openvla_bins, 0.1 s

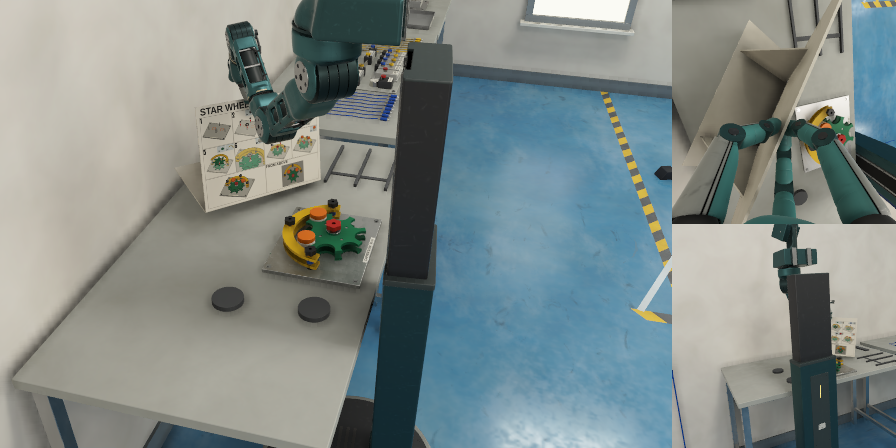R -217 -344 1826, 30 70 64, 60 38 -70, 0, tips 0 -12 152, 4 2 152, -7 4 152. Base. Camera 1053, 2 -83 -56

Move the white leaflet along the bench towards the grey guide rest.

128 128 128 128 128 128 17 128 128 128 128 128 128 128 128 128 134 128 122
